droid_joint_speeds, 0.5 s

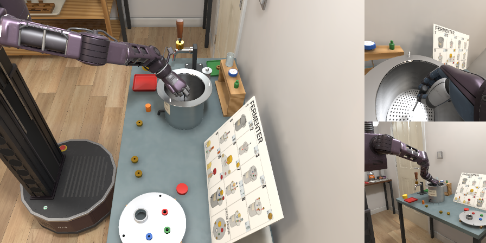R joints 74 0 -123 53 -137 58 -36, 636 -5 891, 32 23 -92, 64 -77 2, 8, tips 12 26 104, 20 46 105, 6 48 105, -9 36 47, -18 35 43. Torso joints 787. Base. Camera 608 -862 1722, 1 65 -76, 100 -1 1

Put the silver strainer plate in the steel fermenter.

[-0.01, -0.01, 0.00, -0.03, 0.02, 0.00, -0.03, 0.73, 0.000, -0.047, 0.009, 0.004, 0.032, 0.004, 0.003, 0.042, 0.011, -0.001, 0.000, 0.003, -0.001, 0.000, 0.002, 0.000, 0.000, 0.000, 0.000]
